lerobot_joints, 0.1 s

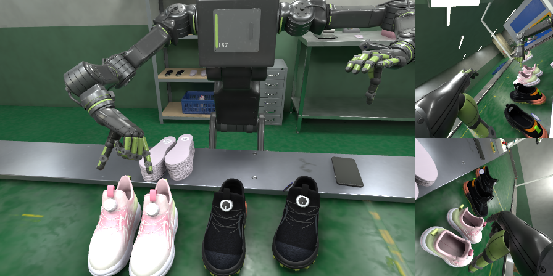R joints 58 32 -38 63 80 -74 -89, 637 -232 159, 44 -4 -90, -3 100 -6, 72, tips 15 -12 123, 15 105 124, 6 44 74, -10 40 66, -21 39 60. L joints 39 91 -48 110 165 -26 -83, 471 307 295, 45 -44 -77, -54 56 -63, 96, tips 15 36 106, 21 -130 107, 4 -130 108, -13 -131 104, -31 -124 84. Torso joints 441. Camera 1147 39 513, -88 -13 -46, -13 99 -3
{"right_j1.pos": 58.1, "right_j2.pos": 32.3, "right_j3.pos": -38.3, "right_j4.pos": 62.7, "right_j5.pos": 79.9, "right_j6.pos": -74.2, "right_j7.pos": -88.6, "right_grip.pos": 75, "right_thumb_x.pos": 15.1, "right_thumb_y.pos": -12.2, "right_thumb_z.pos": 123.0, "right_index_x.pos": 15.1, "right_index_y.pos": 105.4, "right_index_z.pos": 123.7, "right_middle_x.pos": 6.0, "right_middle_y.pos": 43.6, "right_middle_z.pos": 74.2, "right_ring_x.pos": -10.1, "right_ring_y.pos": 40.1, "right_ring_z.pos": 66.4, "right_little_x.pos": -21.4, "right_little_y.pos": 38.6, "right_little_z.pos": 59.9, "left_j1.pos": 38.6, "left_j2.pos": 91.4, "left_j3.pos": -47.7, "left_j4.pos": 109.9, "left_j5.pos": 164.8, "left_j6.pos": -26.0, "left_j7.pos": -82.8, "left_grip.pos": 100, "left_thumb_x.pos": 15.2, "left_thumb_y.pos": 36.1, "left_thumb_z.pos": 106.5, "left_index_x.pos": 21.4, "left_index_y.pos": -130.0, "left_index_z.pos": 107.4, "left_middle_x.pos": 4.4, "left_middle_y.pos": -130.0, "left_middle_z.pos": 108.3, "left_ring_x.pos": -12.6, "left_ring_y.pos": -131.2, "left_ring_z.pos": 104.3, "left_little_x.pos": -30.6, "left_little_y.pos": -124.2, "left_little_z.pos": 84.5, "t1.pos": 441.5}

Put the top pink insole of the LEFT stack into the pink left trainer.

{"right_j1.pos": 60.9, "right_j2.pos": 31.4, "right_j3.pos": -40.7, "right_j4.pos": 58.7, "right_j5.pos": 83.4, "right_j6.pos": -77.9, "right_j7.pos": -86.0, "right_grip.pos": 75, "right_thumb_x.pos": 14.9, "right_thumb_y.pos": -12.0, "right_thumb_z.pos": 123.1, "right_index_x.pos": 15.0, "right_index_y.pos": 105.7, "right_index_z.pos": 124.2, "right_middle_x.pos": 6.0, "right_middle_y.pos": 43.5, "right_middle_z.pos": 74.2, "right_ring_x.pos": -10.2, "right_ring_y.pos": 40.3, "right_ring_z.pos": 66.4, "right_little_x.pos": -21.0, "right_little_y.pos": 38.8, "right_little_z.pos": 60.2, "left_j1.pos": 38.6, "left_j2.pos": 91.4, "left_j3.pos": -47.7, "left_j4.pos": 109.9, "left_j5.pos": 164.9, "left_j6.pos": -26.0, "left_j7.pos": -82.9, "left_grip.pos": 100, "left_thumb_x.pos": 15.1, "left_thumb_y.pos": 36.1, "left_thumb_z.pos": 106.5, "left_index_x.pos": 21.3, "left_index_y.pos": -130.2, "left_index_z.pos": 107.3, "left_middle_x.pos": 4.5, "left_middle_y.pos": -130.0, "left_middle_z.pos": 108.3, "left_ring_x.pos": -12.5, "left_ring_y.pos": -131.2, "left_ring_z.pos": 104.3, "left_little_x.pos": -31.0, "left_little_y.pos": -125.6, "left_little_z.pos": 83.7, "t1.pos": 442.1}
